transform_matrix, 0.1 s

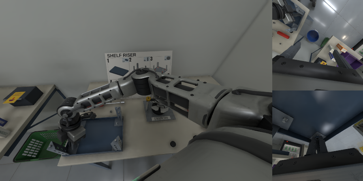R 337 175 30, -22 36 -91, -85 -53 0, 12. L 449 349 309, 0 0 -100, 0 100 0, 110. Base. Head -26 46. Camera 112 -35 499, 63 -30 -72, -44 -90 0
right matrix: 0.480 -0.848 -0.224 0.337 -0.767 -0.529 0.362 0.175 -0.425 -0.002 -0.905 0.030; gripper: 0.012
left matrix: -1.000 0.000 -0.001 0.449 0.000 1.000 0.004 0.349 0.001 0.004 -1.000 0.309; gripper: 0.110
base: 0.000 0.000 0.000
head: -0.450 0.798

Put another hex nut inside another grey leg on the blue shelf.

right matrix: 0.482 -0.847 -0.222 0.337 -0.767 -0.531 0.360 0.176 -0.423 -0.003 -0.906 0.032; gripper: 0.000
head: -0.452 0.796
